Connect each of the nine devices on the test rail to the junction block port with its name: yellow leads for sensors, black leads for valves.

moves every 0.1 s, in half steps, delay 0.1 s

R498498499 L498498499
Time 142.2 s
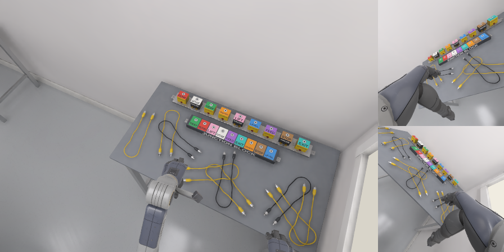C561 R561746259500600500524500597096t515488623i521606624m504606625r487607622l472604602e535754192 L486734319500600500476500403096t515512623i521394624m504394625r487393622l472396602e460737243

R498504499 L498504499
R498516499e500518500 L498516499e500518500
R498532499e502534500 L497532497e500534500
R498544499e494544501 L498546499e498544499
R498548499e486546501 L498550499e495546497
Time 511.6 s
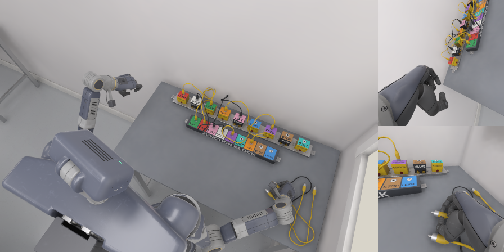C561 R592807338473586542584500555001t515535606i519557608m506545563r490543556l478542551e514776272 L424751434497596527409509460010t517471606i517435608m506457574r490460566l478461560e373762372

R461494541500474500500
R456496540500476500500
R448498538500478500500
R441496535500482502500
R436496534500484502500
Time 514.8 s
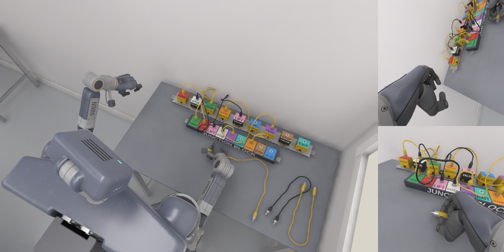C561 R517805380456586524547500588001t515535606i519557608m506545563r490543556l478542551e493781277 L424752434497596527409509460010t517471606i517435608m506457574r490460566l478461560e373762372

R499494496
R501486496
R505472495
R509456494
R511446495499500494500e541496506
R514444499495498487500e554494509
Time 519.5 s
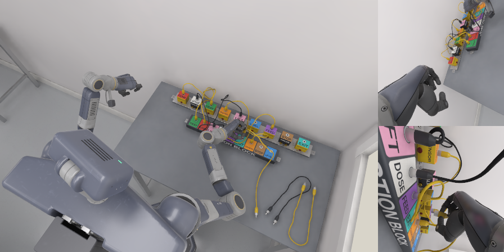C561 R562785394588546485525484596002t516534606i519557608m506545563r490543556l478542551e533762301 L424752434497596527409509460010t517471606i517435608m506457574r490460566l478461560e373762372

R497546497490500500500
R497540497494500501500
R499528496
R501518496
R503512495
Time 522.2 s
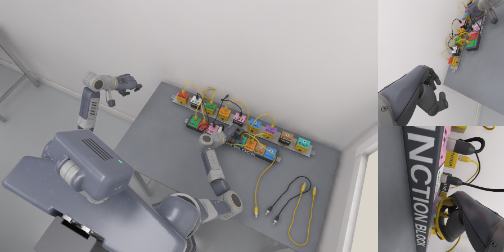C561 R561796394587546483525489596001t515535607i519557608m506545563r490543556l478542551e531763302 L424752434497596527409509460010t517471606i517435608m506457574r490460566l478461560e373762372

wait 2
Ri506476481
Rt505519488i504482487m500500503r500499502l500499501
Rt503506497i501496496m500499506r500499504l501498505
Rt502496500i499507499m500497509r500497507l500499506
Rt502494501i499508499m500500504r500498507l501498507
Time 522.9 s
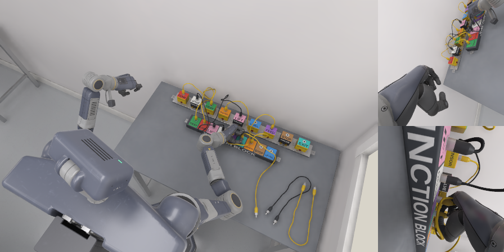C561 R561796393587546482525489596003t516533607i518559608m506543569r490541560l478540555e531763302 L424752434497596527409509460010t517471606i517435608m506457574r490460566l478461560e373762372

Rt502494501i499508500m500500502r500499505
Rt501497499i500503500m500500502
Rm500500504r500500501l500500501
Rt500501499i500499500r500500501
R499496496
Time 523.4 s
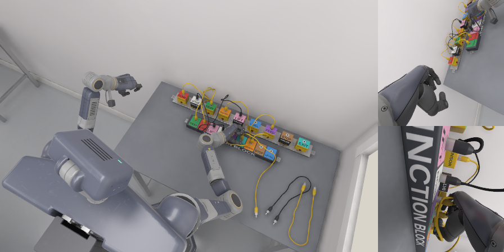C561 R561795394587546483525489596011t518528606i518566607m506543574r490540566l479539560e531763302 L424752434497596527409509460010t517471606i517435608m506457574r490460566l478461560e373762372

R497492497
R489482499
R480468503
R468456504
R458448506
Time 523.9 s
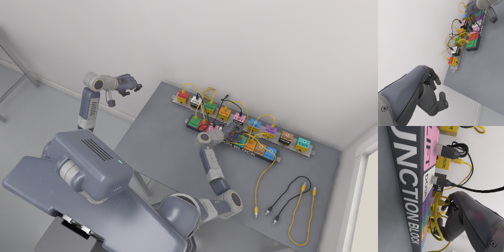C561 R557789394587546483525489596011t518529606i518566608m506543574r490540566l479539560e531762304 L424752434497596527409509460010t517471606i517435608m506457574r490460566l478461560e373762372

R449440509
R442432508e499482537
R445432503500496502500e502482532
R457438494501494506500e504488516
R480460476501486514500
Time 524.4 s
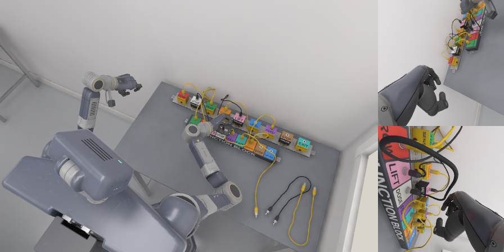C561 R542771396586549487521489597011t518529606i518566608m506543574r490540566l479539560e531759311 L424752434497596527409509460010t517471606i517435608m506457574r490460566l478461560e373762372

R502480458501478520500
R516494449501474522500
R519498446500472525500
R520500448499472527500
R520500448499472527500e508504409
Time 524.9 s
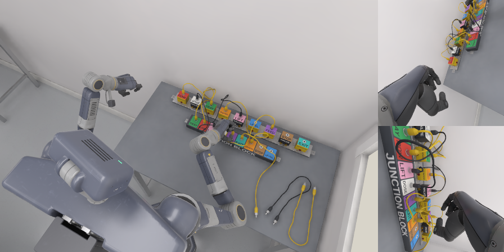C561 R546770383573568508498491600011t518529606i518566608m506543574r490540566l479539560e534764288 L424751434497596527409509460010t517471606i517435608m506457574r490460566l478461560e373762372

R520498448498472525500e512494415
R522498447496472526500
R522500447494472526500
R522500447492474525500
R522502449490474525500
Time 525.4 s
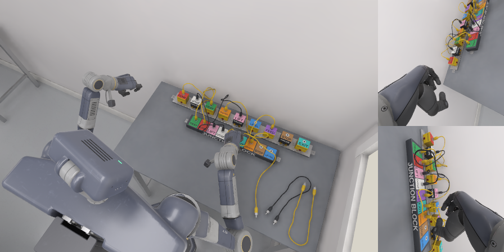C561 R551771369551583521473493596011t518529606i518566608m506543574r490540566l479539560e538760265 L424752434497596527409509460010t517471606i517435608m506457574r490460566l478461560e373762372

R520502450490472525500
R518500450490472525500
R521500451488472526500
R519500452485472524500
R517502452485472522500
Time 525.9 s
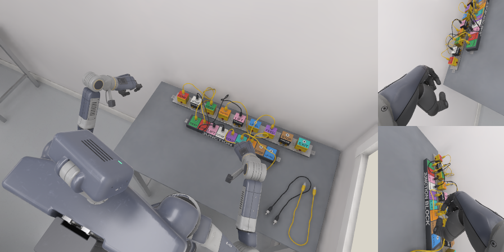C561 R556771356525595520450495586011t518529606i518566608m506543574r490540566l479539560e542751254 L424752434497596527409509460010t517471606i517435608m506457574r490460566l478461560e373762372

R519502452485472522500
R519500454483472521500
R517500454482472519500
R517502454482472519500
R519502454480474517500
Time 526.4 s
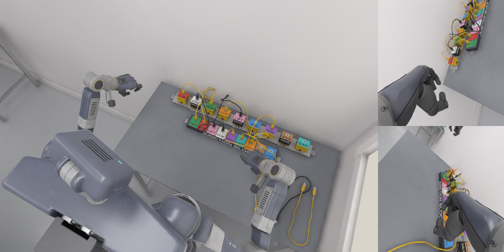C561 R560772344504599510431495573011t518529606i518566608m506543574r490540566l479539560e548743255 L424752434497596527409509460010t517471606i517435608m506457574r490460566l478461560e373762372

R517500454479474516500
R517500454479474516500
R517504454477474514500e528462530
R516512457477472514500e526460531
R515522459476472512500e527454532
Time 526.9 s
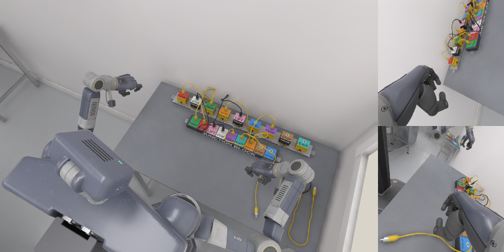C561 R565774331489599489415497553011t518529606i518566608m506543574r490540566l479539560e555734262 L424751434497596527409509460010t517471606i517435608m506457574r490460566l478461560e373762372

R513540462476474510500e523458535
R512554464475474508500e517472545
R510562467475474506500e516480556
R511564468475474506500e509490562
R509560471476476504500e503506561
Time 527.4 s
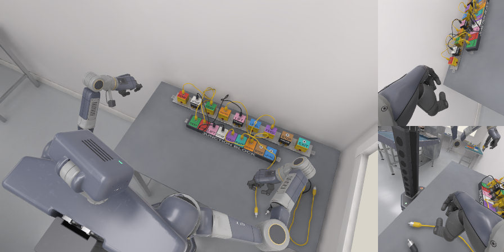C561 R569789320487592462405499531011t518529606i518566608m506543574r490540566l479539560e560727274 L424752434497596527409509460010t517471606i517435608m506457574r490460566l478461560e373762372

R508554473480480503500e497514554
R503534481486486501500
R500516492494492500500
R499506496
hold
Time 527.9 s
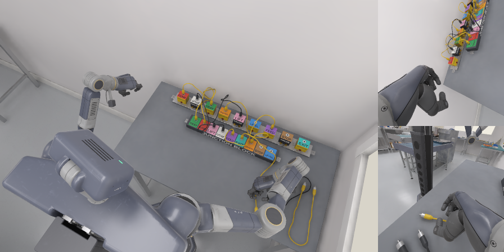C561 R570797315490587451402500520011t518529606i518566608m506543574r490540566l479539560e559729282 L424751434497596527409509460010t517471606i517435608m506457574r490460566l478461560e373762372

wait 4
R496498499
hold
hold
hold
R496506491500498500500
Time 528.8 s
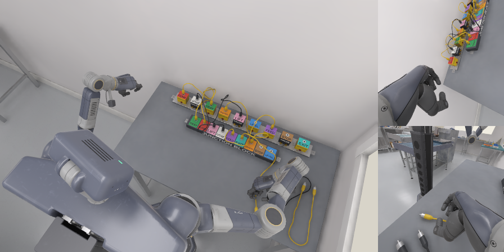C561 R570797316490587451402500520011t518529606i518566608m506543574r490540566l479539560e559729282 L424752434497596527409509460010t517471606i517435608m506457574r490460566l478461560e373762372

R490514478
R486526460498494500500
R485536450498492500500
R488540462500494500500
R493536479
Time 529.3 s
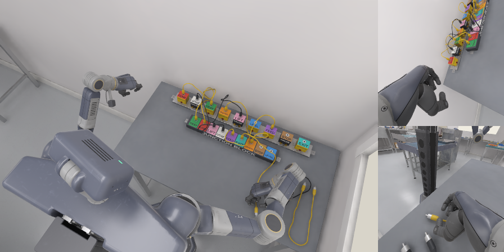C561 R567804307492586450401500515011t518529606i518566608m506543574r490540566l479539560e557733275 L424751434497596527409509460010t517471606i517435608m506457574r490460566l478461560e373762372

R496528491
R498516499
R498508500
hold
hold
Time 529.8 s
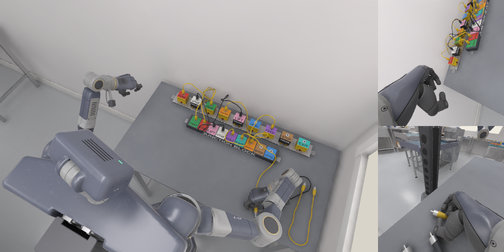C561 R567809306492586450401500515010t518529606i518565607m506543574r490540566l479539560e557736276 L424752434497596527409509460010t517471606i517435608m506457574r490460566l478461560e373762372

hold
Rt499504500i500495500
hold
hold
R498500499t500498500i501495500
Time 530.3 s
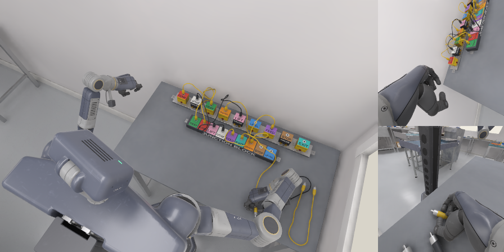C561 R567809306493586450401500515006t518531606i518561608m506543574r490540566l479539560e557736276 L424752434497596527409509460010t517471606i517435608m506457574r490460566l478461560e373762372

hold
Ri500495500
Ri500495500
Rt500505499i501496498m500500499r500500499l500500499
Rt501511496i502492495m500500497r500500497l501500497
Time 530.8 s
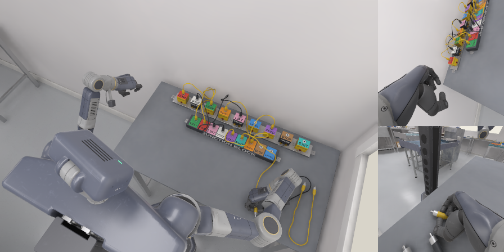C561 R567809306493586450401500515006t518529606i519556608m506543574r490540566l479539560e557736276 L424752434497596527409509460010t517471606i517435608m506457574r490460566l478461560e373762372

Rt501516493i503488492m500500497
Rt500511495i501490494m500500497r500500497l501501497
Rt500508497i502492496m500500497r500500497l501501497
Rt500507497i501493497m500500497r500500497
Rt500508496i502491496m500500497r500500497l500500498
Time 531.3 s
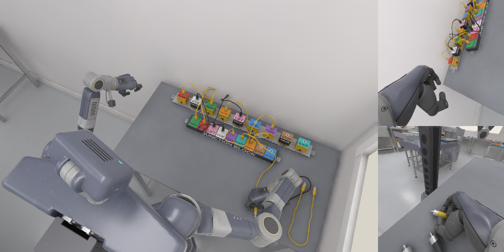C561 R567809306492586450401500515002t518533606i519557608m506543569r490540561l479540555e557736276 L424752434497596527409509460010t517471606i517435608m506457574r490460566l478461560e373762372

Rt500509495i502489494m500500497r500501497l500500498
Rt501511494i503488493m500500497l500500498
Rt501512493i502487492m500500497r500501498l500501498
Rt501513493i503486492m500501498
Rt501512494i502487493m500501498r499501498
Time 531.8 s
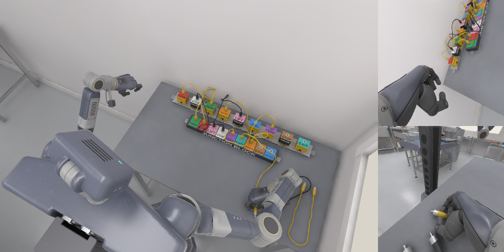C561 R567810306492586450401500515002t518534606i520557608m506544564r490541557l479541552e557736276 L424752434497596527409509460010t517471606i517435608m506457574r490460566l478461560e373762372

R500498498t500508496i500490495l500501499
Rt500506497i500491496m500501499r500501499
Rr500502499
hold
R498498499t501511495i503487493r500501500
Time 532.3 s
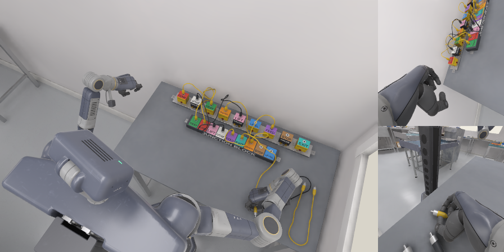C561 R567809306492586450401500515003t518533606i518557609m506545563r490543556l478542551e557735276 L424752434497596527409509460010t517471606i517435608m506457574r490460566l478461560e373762372

R498494500t502516491i504482489m500500501
R499482502t501513493i503485491m501500500e507484502
R499466504t501510495i502488493e508478498
R500450508502502500500m500500499
R503442512506504500500
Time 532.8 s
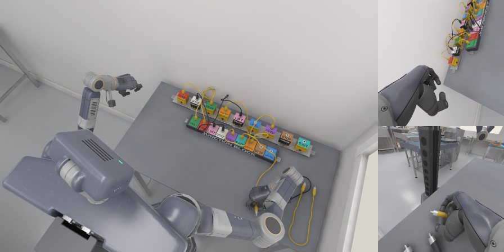C561 R567801307492587451401500515002t517534607i522557609m507545562r490543556l478542551e558732274 L424752434497596527409509460010t517471606i517435608m506457574r490460566l478461560e373762372

R510438514512508499500e512456483
R514436515520516497500e511452468
R516436516526520496500t503513493i499486491e504466460
R518436516530522495500t503515492i499484490m500500501e499474453
R519436518529522493500t502511494i500487492
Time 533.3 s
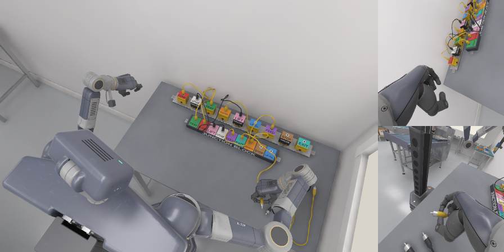C561 R572785313490595471404499529002t517534607i519557609m507545562r490543556l478542551e559722264 L424752434497596527409509460010t517471606i517435608m506457574r490460566l478461560e373762372

R519436518529522491500i502488493
R519438520529522491500
R520442524528522489500t501510495
R529454534528522487500
R543468547528522487500e500496498
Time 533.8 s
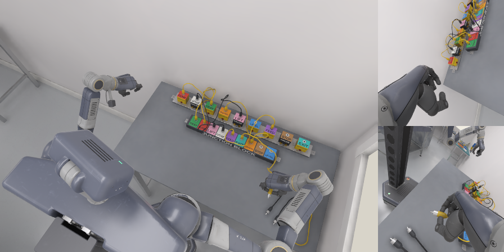C561 R579770321497600499413498549003t517533607i518557609m507545563r490543556l478542551e557719254 L424751434497596527409509460010t517471606i517435608m506457574r490460566l478461560e373762372

R554480561525522485500
R558488568525522484500t501511494i503486492
R559492572525522484500
R559492572524522482500t501514492i503484490
R561492571524522480500t502516491i504482489
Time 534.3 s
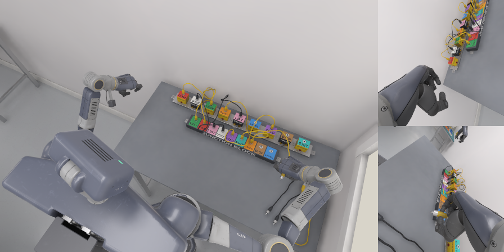C561 R598766342516596523426497567002t516534606i519557609m507545563r490543556l478542551e559721261 L425752434497596527409509460010t517471606i517435608m506457574r490460566l478461560e373762372

R559492572524522480500t502518490i504481487e503510530
R559492572523524478500t502520488i504479485e503510528
R560492574523524476500t503522486i505478483e504510534
R560492574521522476500
R560492574518522475500i505478484
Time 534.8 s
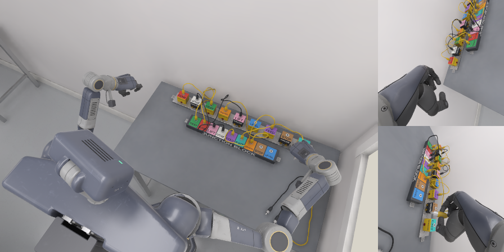C561 R617763363541584535441495581002t515534606i519556608m507545563r490543556l478542551e560724270 L424751434497596527409509460010t517471606i517435608m506457574r490460566l478461560e373762372

R558494574518524475500
R558494576518524473500e501508553
R555496573516524471500
R549502566516524471500
R537520550516522471500
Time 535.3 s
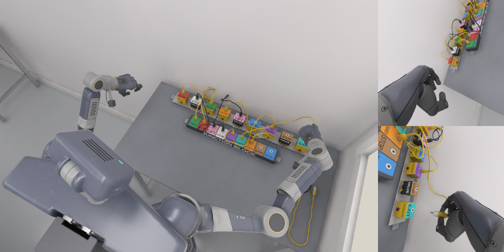C561 R634763383568565534460494591002t515534606i518556608m507545563r490543556l478542551e560727285 L424752434497596527409509460010t517471606i517435608m506457574r490460566l478461560e373762372

R520542532514524472500
R508552516511524470500
R500554510510520473500
R498544507507516480500e482536511
R497526503503510487500t505520488i505479486m500500499e490518509
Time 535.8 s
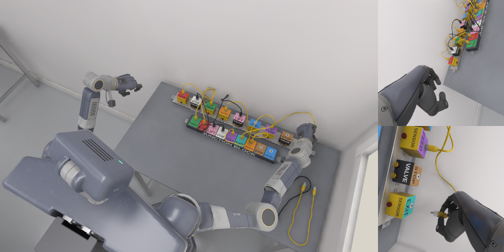C561 R637774387585546525475493597002t515534606i518556608m507545563r490543556l478542551e555739288 L424751434497596527409509460010t517471606i517435608m506457574r490460566l478461560e373762372

R496510501500504494500t504517491i504482489r499500499e493508506
Rt503512493i503486492r499501499l500501499e495504505
Rt503511494i503488493
hold
Rl500499500
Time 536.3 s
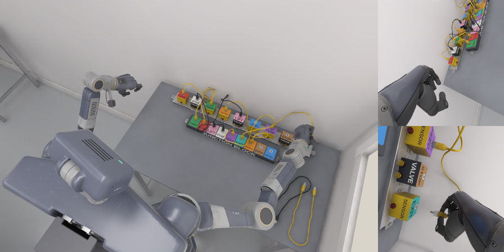C561 R637776387587544524477493597002t517534607i518557609m507545562r489544555l478543550e554740288 L424752434497596527409509460010t517471606i517435608m506457574r490460566l478461560e373762372

hold
hold
hold
R495498497501500498500
R495496497
R497496497500500500500
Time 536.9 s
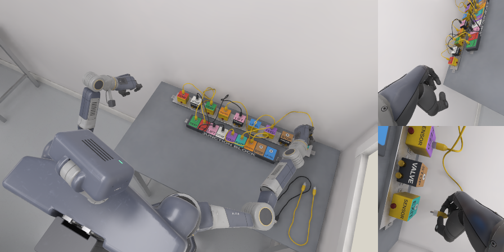C561 R637776387587543524477493597002t517534606i518557609m507545562r489544555l477542550e554741288 L424752434497596527409509460010t517471606i517435608m506457574r490460566l478461560e373762372

hold
hold
hold
R496508499500500502500
R496520499
R496532499503500503500
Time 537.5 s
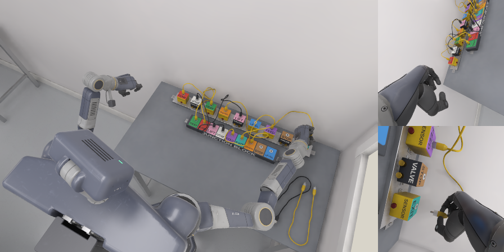C561 R637777387586544524477493597002t517534606i518557609m507545562r489544555l477542550e552743289 L424752434497596527409509460010t517471606i517435608m506457574r490460566l478461560e373762372

R497540497503500503500
R495536497500500502500
R496526499
R497514497
R497508497
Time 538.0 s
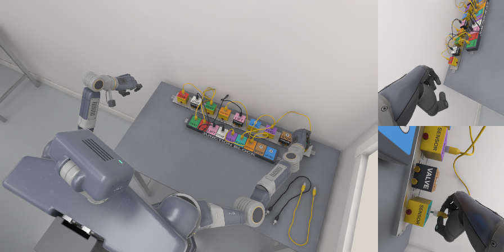C561 R637786387586545525477491597002t517534606i518557609m507545562r489544555l477542550e547749294 L424752434497596527409509460010t517471606i517435608m506457574r490460566l478461560e373762372

R497508497t502513493i503485491m500500501r500499501l501500501
Rt503515492i504483489
Rt503517491i504481488
Rt504519489i505479486
Rt504521487i505478484
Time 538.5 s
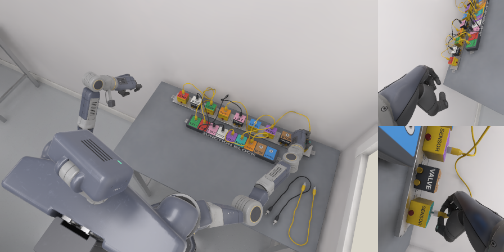C561 R636787387586545525477491597002t516534606i518557609m507545563r489543556l478542551e547750295 L424752434497596527409509460010t517471606i517435608m506457574r490460566l478461560e373762372

Rt504522486i505477483
R499506496t505524485i506476482
R499510494t505525484i506475481
R498514492
R500522492t506525483
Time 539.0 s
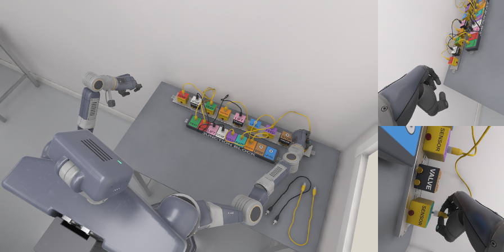C561 R636787387586545525477491597002t515534606i518557609m507545563r489543556l478542551e546750295 L424752434497596527409509460010t517471606i517435608m506457574r490460566l478461560e373762372

R500528492
R500530490
R499532488
hold
hold
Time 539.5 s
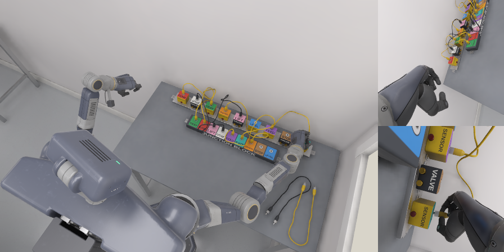C561 R636789387586545525476491597001t514535606i518557609m507545563r489543556l478542551e545751298 L424752434498596527409509460010t517471606i517435608m506457574r490460566l478461560e373762372

hold
hold
R500514490
R500506492
R500498494
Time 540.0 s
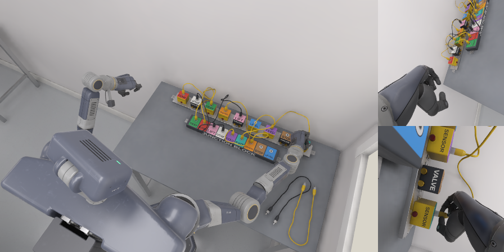C561 R637789387586545525476491597001t515535606i518557609m507545563r489543556l478542551e545751297 L424752434497596527409509460010t517471606i517435608m506457574r490460566l478461560e373762372

R500492494
R499492494
R499492494
hold
hold
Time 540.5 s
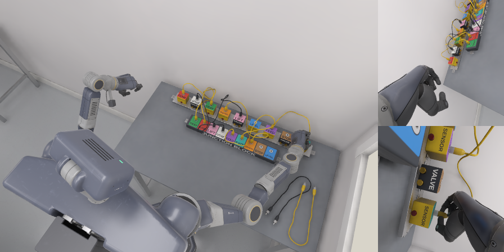C561 R637788387585546525477491597002t517535606i518557609m507545563r489543556l478542551e546750295 L425752434497596527409509460010t517471606i517435608m506457574r490460566l478461560e373762372

hold
Rt504523486i506477483
Rt502512494i503488491m500499505r500499504l501498502
Rt501500500i500503498m500499508r501497506l500499504
Rt500494501i499508499m500501507r500499505l501499505
